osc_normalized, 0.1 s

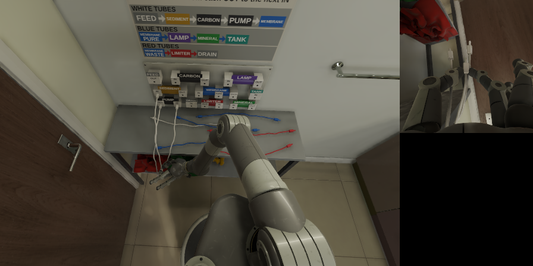R 286 536 666, -19 80 -57, -98 -9 20, 7, tips 0 -17 175, 30 107 170, 0 13 178, -30 107 170. Base. Head 22 60. Camera 2 182 1781, 47 19 -86, 37 -93 0

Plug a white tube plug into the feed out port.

[-0.025, -0.062, 0.088, -0.111, -0.018, 0.012, 1.00, 0.000, 0.000, 0.000, 0.000, -0.015, 0.006, 0.000, 0.000, 0.000, 0.000, -0.014, 0.006, 0.000, 0.000, 0.000, 0.000, 0.000]
